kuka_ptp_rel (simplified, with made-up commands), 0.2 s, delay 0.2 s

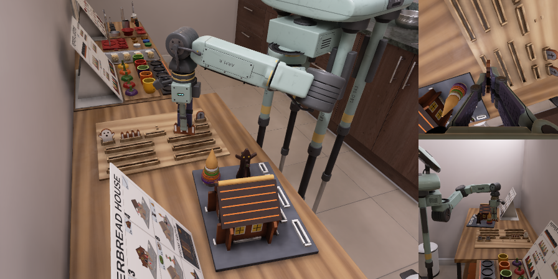R joints -55 106 72 112 68 100 -14, 648 -30 135, 0 0 -100, -73 -68 0, 7. Torso joints 574. Base. Camera 1081 579 618, -53 -61 -59, -77 64 3

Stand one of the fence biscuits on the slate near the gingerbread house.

PTP_REL {A1 -5.86, A2 0.38, A3 -1.14, A4 -1.24, A5 -0.74, A6 1.28, A7 14.05}
GRIP(8.1)
